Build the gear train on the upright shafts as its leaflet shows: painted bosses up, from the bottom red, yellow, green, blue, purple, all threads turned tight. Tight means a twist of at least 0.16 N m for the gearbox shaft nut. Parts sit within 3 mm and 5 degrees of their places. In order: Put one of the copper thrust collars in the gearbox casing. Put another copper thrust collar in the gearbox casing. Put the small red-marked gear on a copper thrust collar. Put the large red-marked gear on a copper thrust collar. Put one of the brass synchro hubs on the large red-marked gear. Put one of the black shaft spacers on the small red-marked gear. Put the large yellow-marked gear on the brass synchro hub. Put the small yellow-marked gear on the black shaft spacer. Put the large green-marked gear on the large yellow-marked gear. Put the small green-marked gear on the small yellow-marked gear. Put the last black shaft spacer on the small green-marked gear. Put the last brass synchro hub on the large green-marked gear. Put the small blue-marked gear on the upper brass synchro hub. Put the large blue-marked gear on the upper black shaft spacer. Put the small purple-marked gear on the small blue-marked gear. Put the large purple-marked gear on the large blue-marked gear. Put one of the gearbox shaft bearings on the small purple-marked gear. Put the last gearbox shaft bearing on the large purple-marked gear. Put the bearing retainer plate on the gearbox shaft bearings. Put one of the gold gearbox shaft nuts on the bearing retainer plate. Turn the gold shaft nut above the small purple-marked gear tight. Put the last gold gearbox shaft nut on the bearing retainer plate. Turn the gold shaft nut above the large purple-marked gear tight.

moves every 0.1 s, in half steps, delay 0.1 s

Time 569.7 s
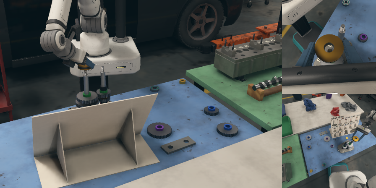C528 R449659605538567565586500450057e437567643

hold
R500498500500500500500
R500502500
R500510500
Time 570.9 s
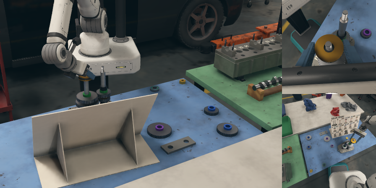C528 R449672605538567564586500449057e436572638

R500568500
R500562500
R498544501
R500528500
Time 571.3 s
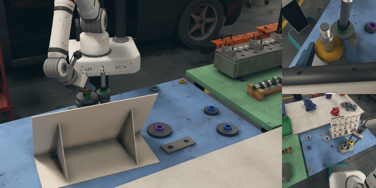C528 R449685605538567564586500449057e435578632

R500518500
R500508500
hold
hold
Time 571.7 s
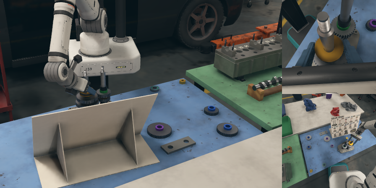C528 R449688605538567564586500449057e435581630

R500498500
hold
hold
hold
R500500500500500500510
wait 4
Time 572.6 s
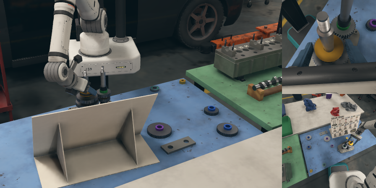C528 R449688605538567564586500449067e435580630

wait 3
R496496495
R492494490
R492490488
R493488486
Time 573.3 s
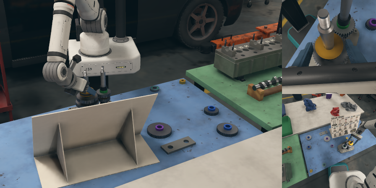C528 R448688603538567564586500449067e435581630

R496484482
R499484479
R505484477
R512482475
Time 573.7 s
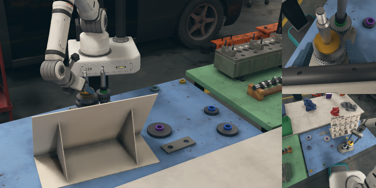C528 R447685600538567564586500449067e434581629

R521484476
R528488477
R537490479
R548492479500500500480
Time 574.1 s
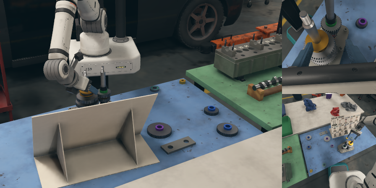C528 R452681594538567564586500449067e437582628

R558496484500502500500
R564500490
R578504494500504500500
R597508500499504498500
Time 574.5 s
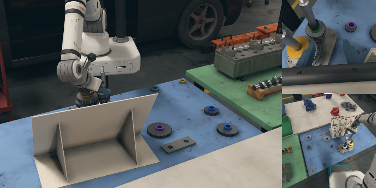C528 R466681591538567564586500449052e443583627

R615514507499506498500
R622518515500508500500
R624520520500508500500
R623520525499508498500
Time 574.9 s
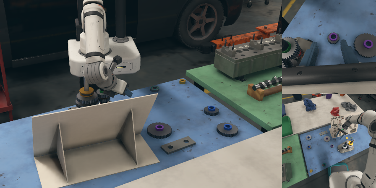C528 R491684593541567562583500445047e455584627

R622520527499508498500
R621520532500508500500
R621520532500510500500
R622520534499510498500
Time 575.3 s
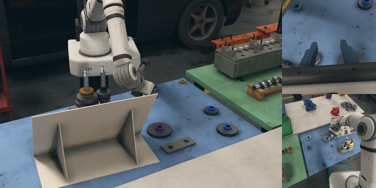C528 R517689600544567560580501440047e469585629

R620520534499508498500
R622520534500508500500
R622520534499510498500
R620520534499510498500
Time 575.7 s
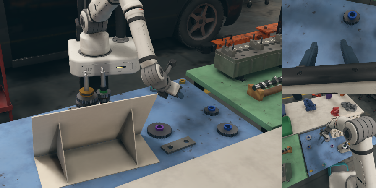C528 R544693608548567557577501436047e483588632

R619524533498508501500
R617526531498508501500
R597532530499508498500
R574534523499506498500
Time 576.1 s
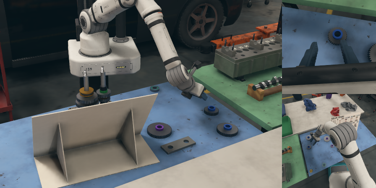C528 R569699615550567554573501431047e497594636

R548532515499504498500
R527528512
R511516507
hold
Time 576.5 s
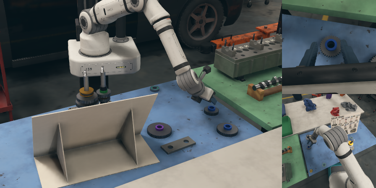C528 R578706619552567553571500430047e504600637

hold
hold
R508518506
R517536511
R520542514
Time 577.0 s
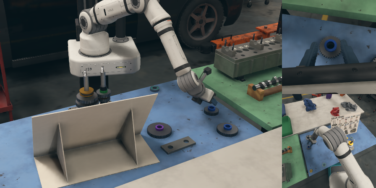C528 R580708620552567553571500430047e505601637

R515534512
R509526507
R506518506
R504510505
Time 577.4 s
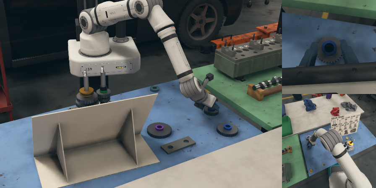C528 R583715622552567553571500430047e508607637

hold
R500500500
R500500500500500500469
hold
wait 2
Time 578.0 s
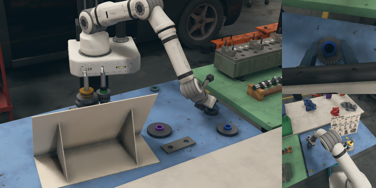C528 R583716622552567553571500430041e509608637

hold
hold
hold
hold
R497482497
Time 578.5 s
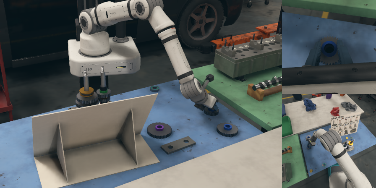C528 R583716622552567553571500430032e509608637

R490462495
R468442492
R444432490
R421428485
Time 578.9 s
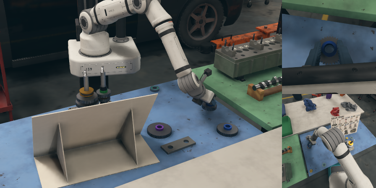C528 R578708621552567552571500429032e506602638

R406432484
R397434485
R395436486
R395434486500500500500
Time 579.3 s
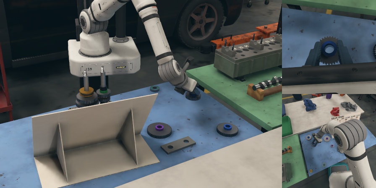C528 R558693617553567552571499429032e493587639

R396434487
R396434487
R395436486503500501500
R395436486
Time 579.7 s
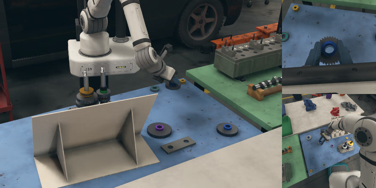C528 R535679614553567552570499429032e477575642

R395436486
R395438486500500500500
R394440488
R394440486
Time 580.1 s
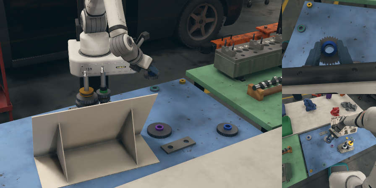C528 R513666611553567552570500428032e464566647

R392442487
R390448488
R387452486
R385458487
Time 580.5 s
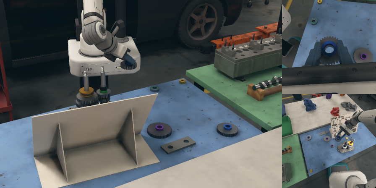C528 R489654608553567552570500429032e452561652

R383468488
R382480488
R383494492
R399514495
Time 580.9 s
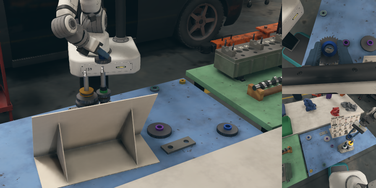C528 R464648605553567552570500429032e442560654

R423528497
R453534499
R477532502
R492518503
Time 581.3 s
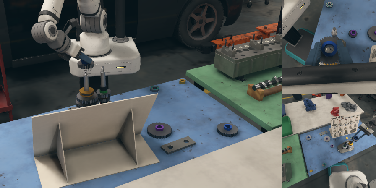C528 R449654604553567552570500429032e434563650

hold
R500500500
hold
R500500500
R500506500
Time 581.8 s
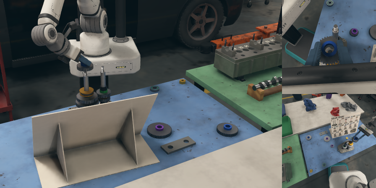C528 R449656604553567552570500429032e434564649

R498514501
R498522501
R500526500
R500528500
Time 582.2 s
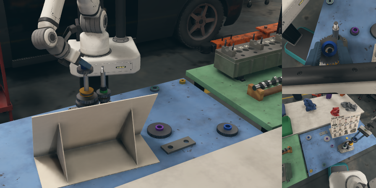C528 R449660604553567552570500429032e433565647

R500528500
R500530500
R498534501
R498546501
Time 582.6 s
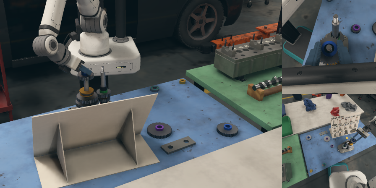C528 R449667604553567552570500429032e433567644

R500556500
R500550500
R498536501
R498524501
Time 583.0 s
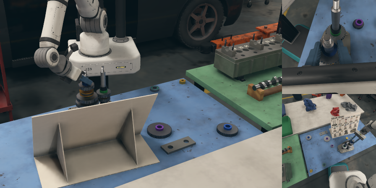C528 R449678604553567552570500429032e431572639

R500516500
hold
hold
R500498500500500500500
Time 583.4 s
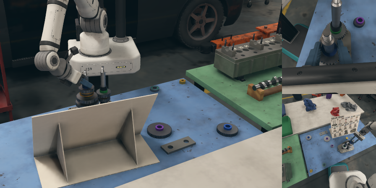C528 R449681605553567552570500429032e431574637

hold
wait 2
R500500500500500500510
R500500500500500500509
hold
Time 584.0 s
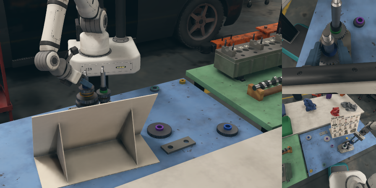C528 R449681604553567552570500429032e431574637

hold
hold
hold
R494496496
R488492489
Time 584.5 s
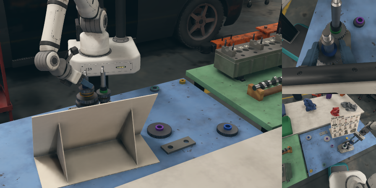C528 R449681604553567552570500429041e431574637

R483486483
R485482476
R492480465500502500500
R501482455500504500500
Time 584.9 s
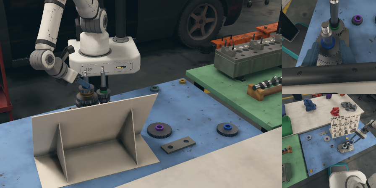C528 R446677600553567552570500429041e430575636

R518488455500506500500
R535492460500508500500
R549494470500508500500
R557494480500508500506
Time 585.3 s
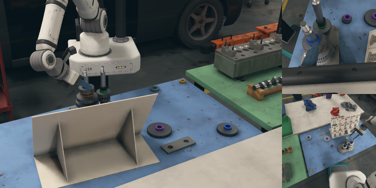C528 R451675590556567549567500425041e431577633

R573496490500510500500
R588496497500510500500
R604494506498510501500
R614496511498512501500
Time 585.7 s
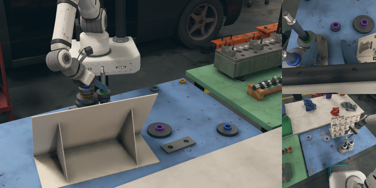C528 R468674589558567546561500421047e438576633

R618500512499512498500
R620502509499510498500
R621506507500508500500
R621510507500506500500
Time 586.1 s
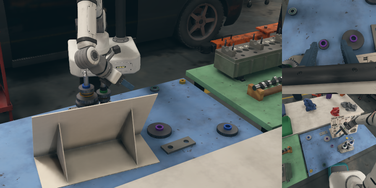C528 R494674591562567541555500417047e450573636

R620514503499506498500
R618516499499506498500
R617520495
R618522491499504498500
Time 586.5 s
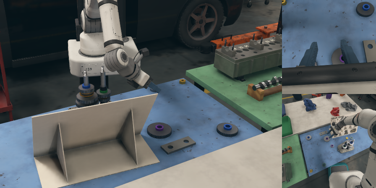C528 R521678592563567539552500415047e463575636

R617526489
R616530487
R615534483500502500500
R614536479
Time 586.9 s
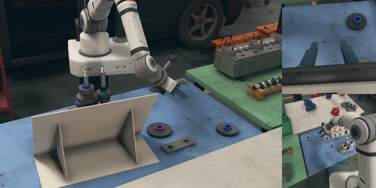C528 R546684590564567538551500414047e477583633

R610540476
R608544475
R606550476
R598552477
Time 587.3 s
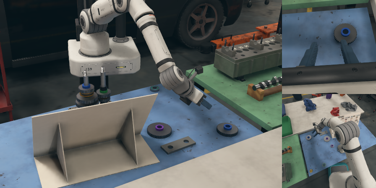C528 R570693586564567538551501414047e491598629

R580548481
R559542488
R539536495
R522528497
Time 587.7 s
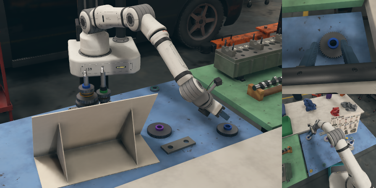C528 R587703583564567538551501414047e501616627

R510514499
hold
hold
hold
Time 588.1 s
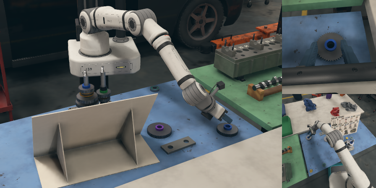C528 R589705583564567538550500414047e503621626

R510520503
R520536508
R522542509
R518536509
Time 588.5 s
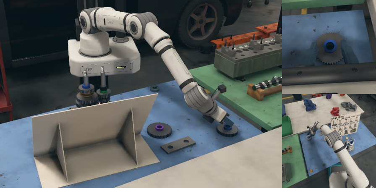C528 R591710584564567538551500414047e504625626

R511528507
R508520506
hold
hold
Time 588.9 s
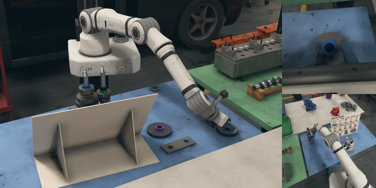C528 R594716585564567538550500414047e506630627

R500498500498500501469
R500500500
hold
hold
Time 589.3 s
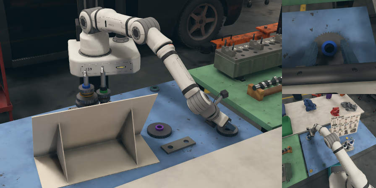C528 R594716585564567537550500414042e506630627

hold
hold
hold
hold
R497482499
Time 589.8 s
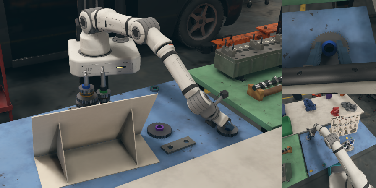C528 R594716585564567537550500414030e506630627

R490462501500498500500
R471434508499490498500
R448418516501480497500
R425414522502472499500
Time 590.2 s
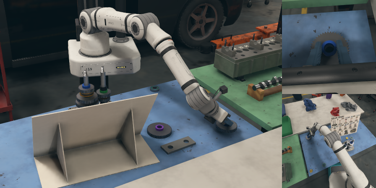C528 R591709586563567539553500415030e505623627

R409418530500466500500
R397422534500462500500
R393426533500460500500
R390430532502458499500
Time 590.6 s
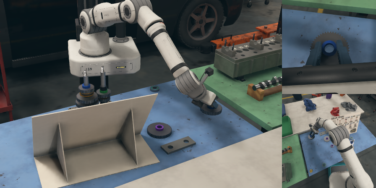C528 R572692591552567553571500430030e497607628

R388432533502458499500
R385436529502458499500
R385438527500456500500
R382440526500456500500
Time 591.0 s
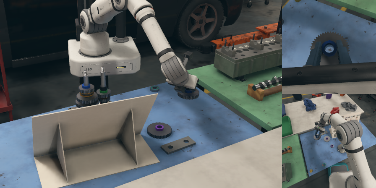C528 R549679598534567566589500455030e488594630

R382440526502456499500
R379440523502454499500
R378444521501454502500
R378446521501456502500
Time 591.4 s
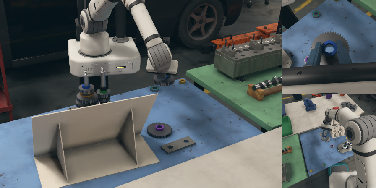C528 R523666603510567573599499487030e480584634

R378448521502454499500
R376452522502454499500
R376456522501454502500
R374462523501454502500
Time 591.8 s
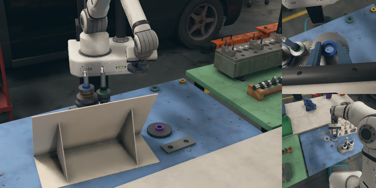C528 R496656607486567572598499520030e473574641

R376472522503456501500
R393490520503460501500
R415506519501466502500
R446518515500476500500
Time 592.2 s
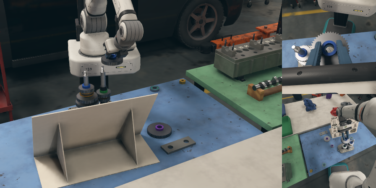C528 R471651612463567564587500550030e465565650

R472522510502486499500
R489514504
R498504501
hold
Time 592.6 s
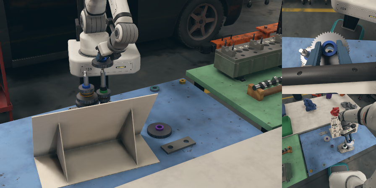C528 R463656614456567560580499560030e464563651

hold
R500506500
R500514500
R500520500
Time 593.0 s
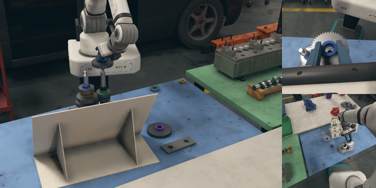C528 R463657614456567560580499560030e464563651

R502524499
R502526499
R500526500
R500528500
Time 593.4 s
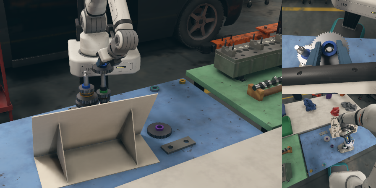C528 R463662614456567560580499560030e465566648

R500532500
R500544500
R500556500
R500550500
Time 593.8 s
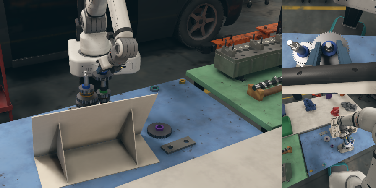C528 R463671614456567560580499560030e466569644

R500534500
R501520502
R500514500
R500506500
